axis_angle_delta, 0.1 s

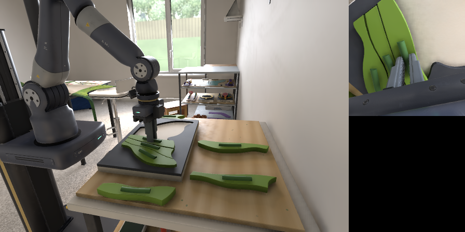R 456 -10 59, 0 0 -100, 23 97 0, 12. Base. Camera 678 -548 348, -24 90 -35, 97 24 -4

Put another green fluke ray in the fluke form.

position: 0.1 0.0 -0.2; rotation: 0.98 0.08 -0.19 0.2; gripper: 0.0
base: 0.0 0.0 0.0
